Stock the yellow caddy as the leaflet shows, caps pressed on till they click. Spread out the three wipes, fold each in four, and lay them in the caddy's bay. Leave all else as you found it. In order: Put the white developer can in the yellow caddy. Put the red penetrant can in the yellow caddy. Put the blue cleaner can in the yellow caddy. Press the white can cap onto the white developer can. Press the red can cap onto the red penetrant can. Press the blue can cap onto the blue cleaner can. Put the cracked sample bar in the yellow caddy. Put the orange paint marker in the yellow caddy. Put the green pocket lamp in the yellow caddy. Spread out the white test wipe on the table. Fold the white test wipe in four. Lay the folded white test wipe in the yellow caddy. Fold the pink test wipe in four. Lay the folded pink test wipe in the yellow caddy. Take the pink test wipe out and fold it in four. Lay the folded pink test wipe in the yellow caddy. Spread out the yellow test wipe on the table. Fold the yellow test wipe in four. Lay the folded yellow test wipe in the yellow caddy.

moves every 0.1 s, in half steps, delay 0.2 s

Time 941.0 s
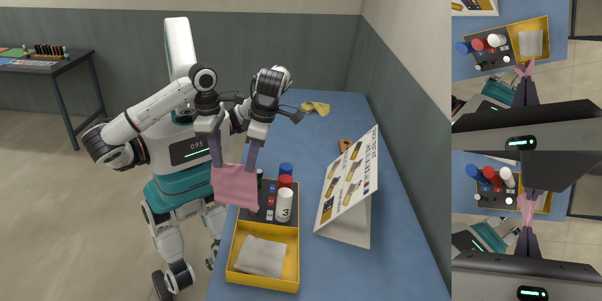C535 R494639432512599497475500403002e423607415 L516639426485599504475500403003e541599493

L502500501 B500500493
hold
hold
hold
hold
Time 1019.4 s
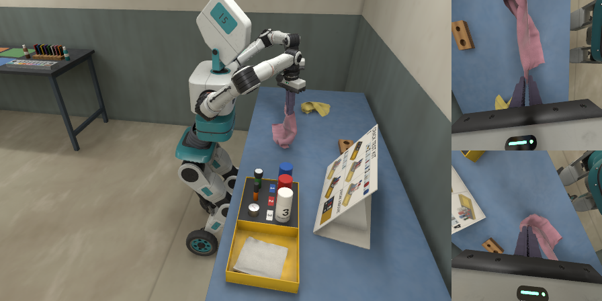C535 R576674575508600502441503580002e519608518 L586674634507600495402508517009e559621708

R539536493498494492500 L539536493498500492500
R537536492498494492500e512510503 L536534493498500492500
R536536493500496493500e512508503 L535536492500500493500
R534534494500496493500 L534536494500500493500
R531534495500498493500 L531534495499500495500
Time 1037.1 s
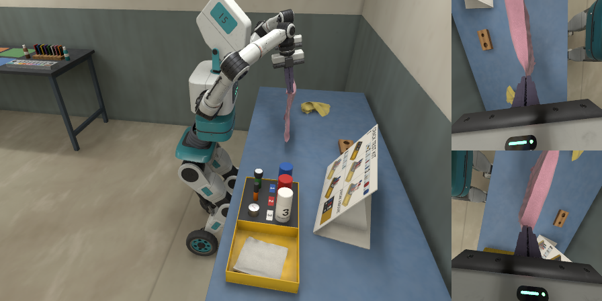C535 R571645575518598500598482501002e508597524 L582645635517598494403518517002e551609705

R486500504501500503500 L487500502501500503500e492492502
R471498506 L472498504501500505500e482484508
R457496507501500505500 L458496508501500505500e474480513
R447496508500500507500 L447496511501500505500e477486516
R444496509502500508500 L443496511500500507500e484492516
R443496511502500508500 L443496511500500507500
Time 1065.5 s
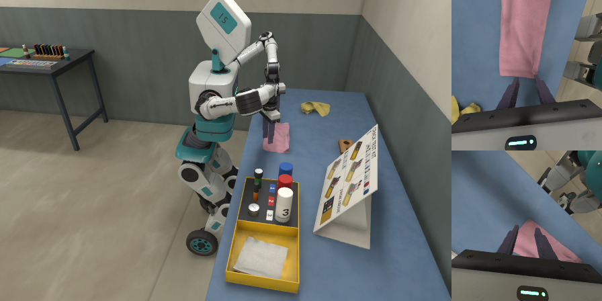C535 R550708574500600500457500590045e521624506 L564707639504600499401504485042e559626713

R500496500498466503500 L511494497500482504500
R500498500498464503500 L513496498501482503500
R500498500498464503500 L513498498502484504500
R500498500497464501500 L512498495502484504500
R499500502497464501500e505496507 L512500495502482501500
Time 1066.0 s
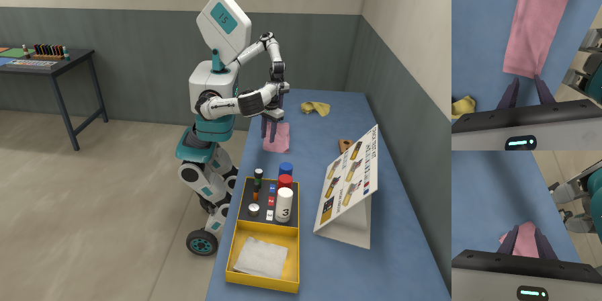C535 R550707574498600498429500571045e523626507 L567706638500600500405500469042e560626712

R499500502499464502500 L512500495502482501500e501492491
R499500502499464502500 L514498496502482501500e500490488
R502500501498466499500 L515500495502482501500
R501500503498464499500 L513500494502482501500
R499500502497464501500 L512500495502482501500
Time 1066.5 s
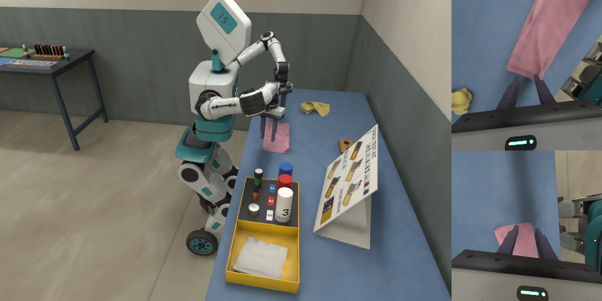C535 R549707574499600495409501542045e524626508 L571706637498600502412499453042e560625709

R499500502497464501500 L514500496502484501500
R499500502499464502500 L515500495502484501500
R499500502499464502500 L513500494502482501500
R500500500498464499500 L513500494502482501500
R499500502498464499500 L512500495502482501500
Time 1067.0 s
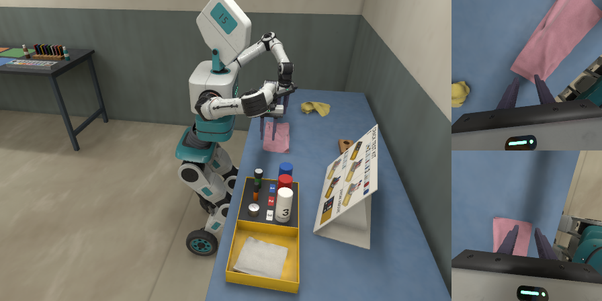C535 R549707575500600493400500508045e526627509 L574706636497600503421499439042e561625706

R501500503499466502500e502498504 L512500495502482501500
R501500503499466502500 L513500494502482501500
R501500503498464499500 L514500492502482501500
R499500502498464499500 L512502491502484501500
R500502500498464499500 L510502487502484501500
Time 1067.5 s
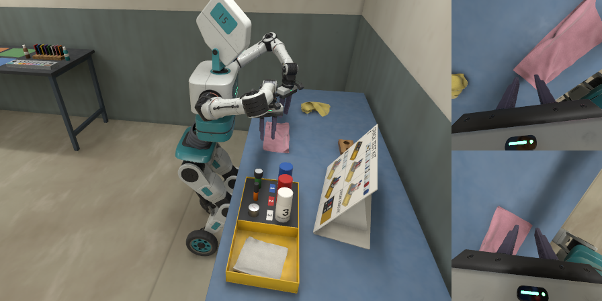C535 R549707575503600492403500474045e527628510 L578706634495600504433499426042e563624702

R500502500498464499500 L508502482502482501500
R499502502498464499500 L508502479501482503500
R499502502498464499500 L508502479501482503500
R500502500498468499500e498500496 L507500481502484501500
R500500500500480500500 L504500486502490501500
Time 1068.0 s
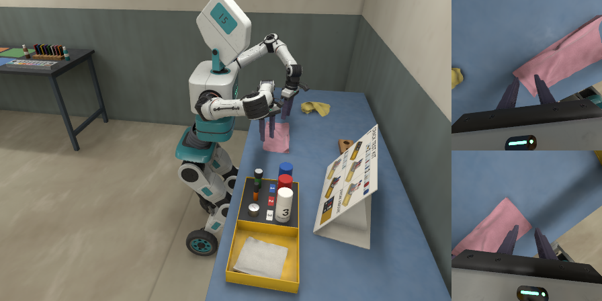C535 R549708576506599492418500442045e527630509 L580707629492600505446499416042e564625696

hold
hold
hold
hold
Le508522510
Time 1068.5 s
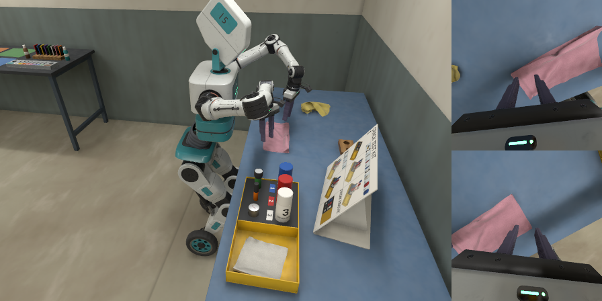C535 R549708576507599492424501435045e527630509 L581707627491599505450500413042e565625694

Le515542514
Le516546512
R500500500500498500500 L501500498500498500500e515544506
R500502500498484499500 L503500490502492501500e510526494
R500502500498470499500 L506502482501484503500
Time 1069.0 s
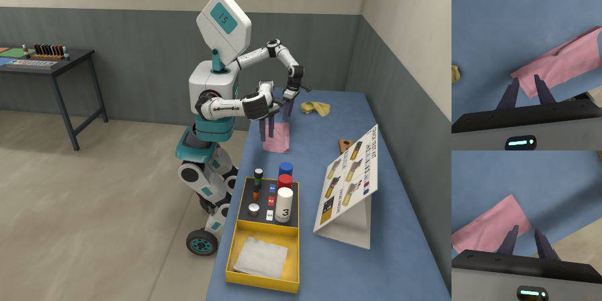C535 R549708576507599492424501435045e527629509 L581706627491599505450500413042e568634697

R499502502498464499500 L505502475501482503500
R499502502499464497500 L505502475502482504500
R499502502499464497500 L507502476502482504500
R500500500498464499500 L507502476501482503500
R502502501498466499500 L505502475501484503500
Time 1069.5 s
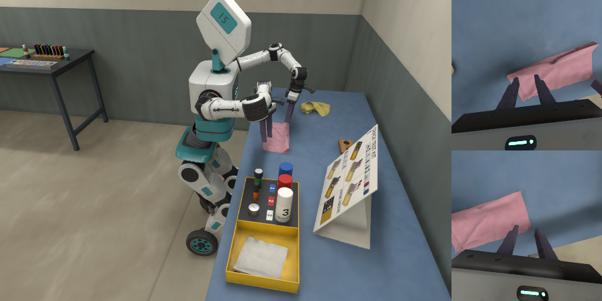C535 R549708576511599494449501414045e526631507 L582707621487599505465500406042e570636690

R501502503498470499500 L504504470502484501500
R499504502500474500500e495500497 L499504458502486501500
R499504502500480500500 L494504448500490500500
R502504501500486500500 L490506438500494500500
R502506501500492500500 L488508433500496500500
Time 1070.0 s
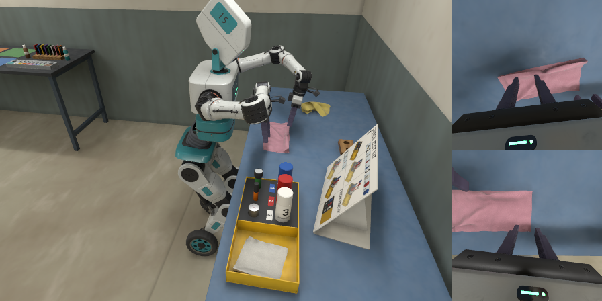C535 R549709577513599496473500404045e526632506 L583708611485599504478501402042e570637680

R502506501500494500500 L487508427498496499500
R500506500500492500500 L485508426498496499500
R502506501500494500500 L486508429
R502506501500496500500 L485510434498498499500
R502508501500496500500 L485510443498498499500
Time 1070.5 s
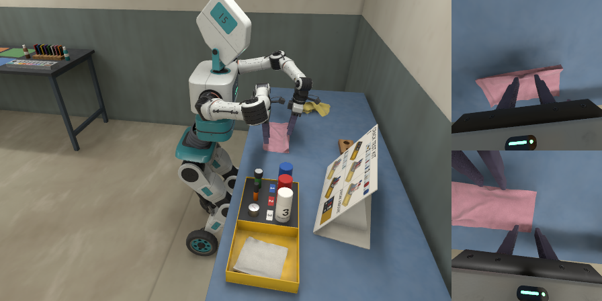C535 R549711577513599497481500402045e526634506 L579710592484599504481501402042e568639661

R502510501 L485510450
R501510498 L484510456
R501510498 L484512460
R502510501 L486512464
R502508501 L488510470
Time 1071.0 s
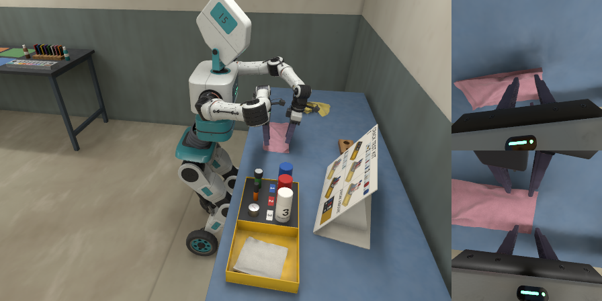C535 R550713577513599497482500402045e527635506 L575713578484599503482500402042e564642648

L492506479
R500502500 L495504488
R500502500
hold
L500500500
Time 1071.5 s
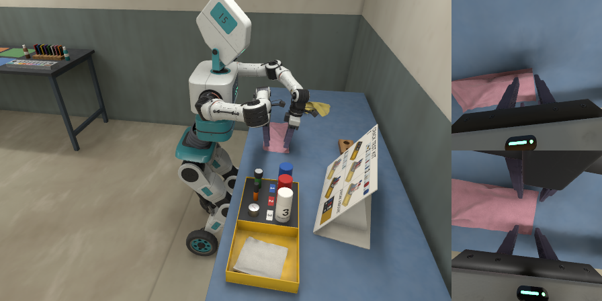C535 R550715577513599497482500402045e527636506 L573715573485599503482500402042e562644643

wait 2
R500504500 L500504500
R500510500 L500508500
R501516498 L500514500
R501518498 L500520500
R502520501 L500522500
R502520501 L500520500
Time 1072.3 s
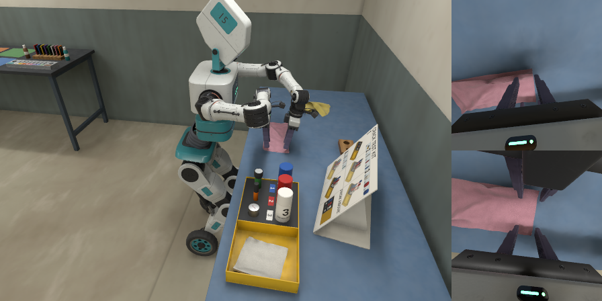C535 R550717577513599497482500402045e528638506 L573717573485599503482500402042e562645643

R501516498 L500514500
R501510498 L501510498
R500508500 L501510498
R500510500 L500512500
R500512500 L500512500
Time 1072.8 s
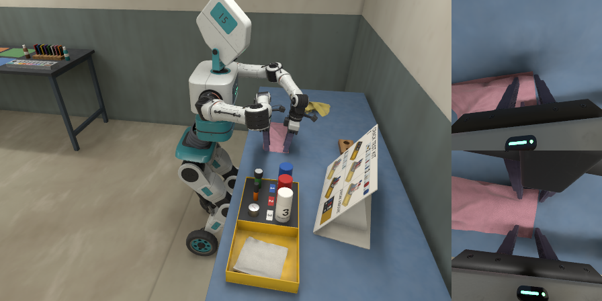C535 R550721576513599497482500402045e528639506 L573721573485599503482500402042e563647643

R500510500 L500510500
R500506500
R500506500
hold
hold
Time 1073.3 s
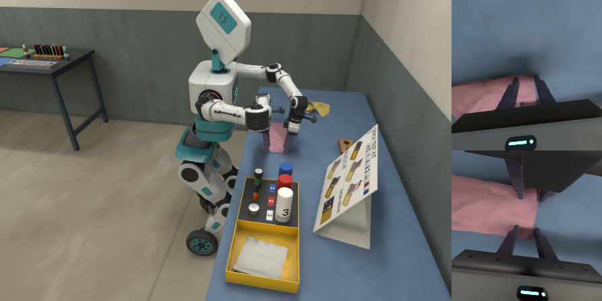C535 R551723577514599498482500402044e529641506 L573723573485599503482500402042e563648643

R500506500500500500489 L500506500499500502490
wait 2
L500506500500500500500
hold
L498506499
L498506499499500502497
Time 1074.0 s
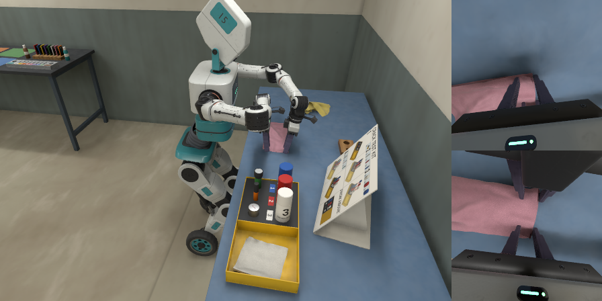C535 R551723577514599498482501402033e529641506 L573723573485599503483500402033e562648643

hold
hold
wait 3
L498506499500500500503
hold
hold
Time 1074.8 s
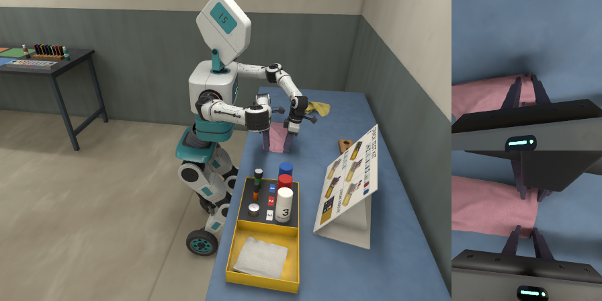C535 R551723577514599498482501402033e529641506 L573723573485599503483501401030e563648643

hold
L500506500499500502497
hold
hold
hold
